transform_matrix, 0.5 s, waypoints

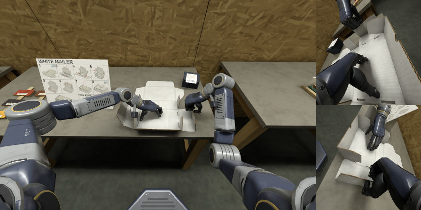R 531 -187 62, -3 -10 -99, 29 95 -11, 0, tips 17 25 104, 20 35 72, 6 40 64, -10 40 66, -21 39 60. L 530 42 13, 1 -2 -100, -29 96 -2, 96, tips 15 15 122, 20 -103 125, 3 -112 123, -13 -107 121, -28 -103 103. Base. Head 0 48. Camera 106 1 590, 67 0 -74, 0 -100 0
right matrix: -0.956 0.293 -0.028 0.531 0.295 0.950 -0.102 -0.187 -0.003 -0.106 -0.994 0.062; gripper: 0.000; thumb: 0.017 0.025 0.104; index: 0.020 0.035 0.072; middle: 0.006 0.040 0.064; ring: -0.010 0.040 0.066; little: -0.021 0.039 0.060
left matrix: -0.956 -0.293 0.009 0.530 -0.293 0.956 -0.022 0.042 -0.002 -0.024 -1.000 0.013; gripper: 0.096; thumb: 0.015 0.015 0.122; index: 0.020 -0.103 0.125; middle: 0.003 -0.112 0.123; ring: -0.013 -0.107 0.121; little: -0.028 -0.103 0.103
base: 0.000 0.000 0.000
head: 0.000 0.836

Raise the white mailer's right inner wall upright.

right matrix: -0.960 0.281 0.010 0.530 0.281 0.959 0.047 -0.253 0.004 0.047 -0.999 0.054; thumb: 0.017 0.024 0.106; index: 0.020 0.036 0.073; ring: -0.010 0.040 0.067
left matrix: -0.959 -0.285 -0.008 0.528 -0.285 0.959 -0.003 0.046 0.009 -0.001 -1.000 -0.005; gripper: 0.093; thumb: 0.015 0.006 0.125; index: 0.021 -0.103 0.125; middle: 0.004 -0.105 0.126; little: -0.028 -0.104 0.102
